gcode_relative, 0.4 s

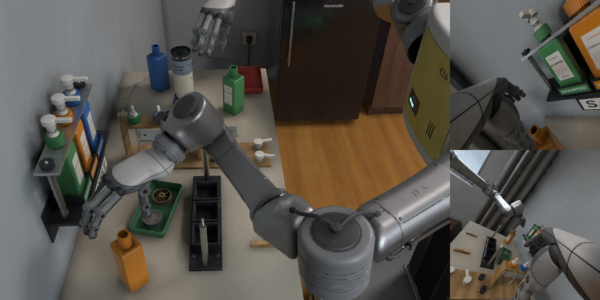R 591 -238 1063, 18 38 -91, 38 82 42, 104, tips 9 -10 133, 25 112 135, 6 113 135, -11 113 131. L 774 256 998, 31 25 -92, -71 -58 -39, 104, tips 9 10 133, 25 -112 135, 6 -113 135, -11 -113 131. Base. Camera 575 807 1638, 0 -75 -66, -100 2 -2

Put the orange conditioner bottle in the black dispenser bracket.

T2 G91 G1 X-1.2 Y0.2 Z-15.9 A0.0 B0.0 C0.0 S93.3
T2 M100 (thumb) 1.0 -7.7 0.6
T2 M100 (index) -0.1 7.8 0.6
T2 M100 (middle) 0.0 7.6 0.0
T2 M100 (ring) 0.0 7.8 0.0
